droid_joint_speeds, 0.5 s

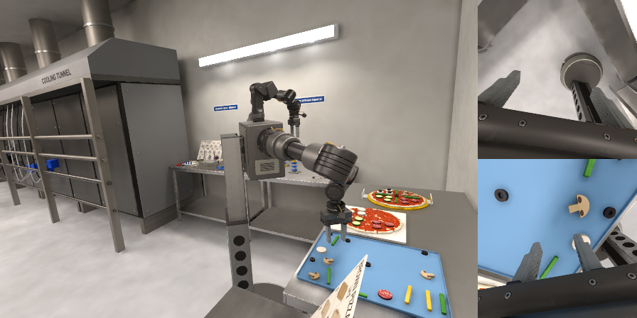R joints 85 81 -114 139 -71 -22 55, 257 -433 81, 0 0 -100, -100 0 0, 50. L joints -10 136 21 124 -65 39 146, 378 414 411, 0 0 -100, 0 -100 0, 110. Torso joints 840. Base. Camera -178 -1303 624, 8 98 -20, 99 -10 -8

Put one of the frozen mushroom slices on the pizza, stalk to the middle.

[-0.28, 0.28, -0.16, -0.17, 0.46, -0.19, -0.62, 0.55, -0.01, 0.00, 0.00, 0.00, 0.00, 0.00, 0.00, 0.00, 0.000, 0.000, 0.000, 0.000]
